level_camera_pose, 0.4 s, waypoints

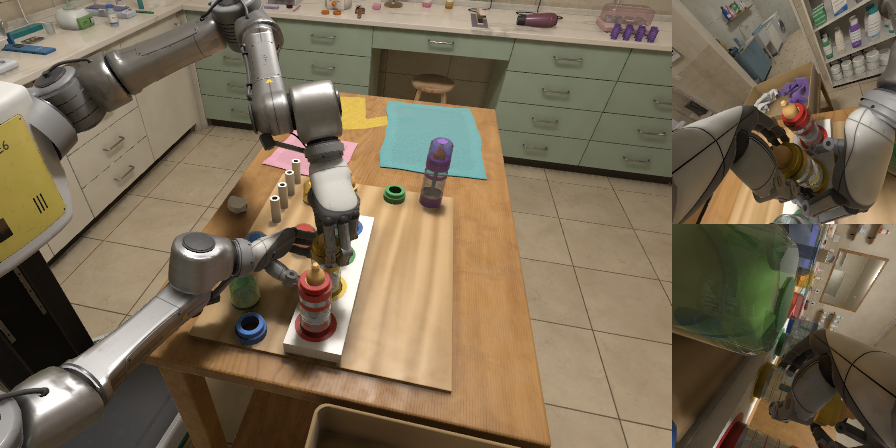R -10 568 536, 90 39 -20, 22 0 98, 47, tips 13 18 134, 25 81 135, 6 81 135, -11 81 131. L -3 494 534, -1 100 2, -36 -2 93, 58, tips 13 -14 134, 26 -88 136, 7 -88 135, -11 -44 71. Base. Camera 1499, 1 64 77, 100 -2 0
R497642384590539480522500598047t500500500i500500500m500500500r500500500 L499624383499600502464498593058t500500500i500500500m500500500r500500500 B500500500

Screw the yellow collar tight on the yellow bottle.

R497642384590539480522500598032t496523495i499487497m500493499r500496499 L499624383500600500409500542059t500501500
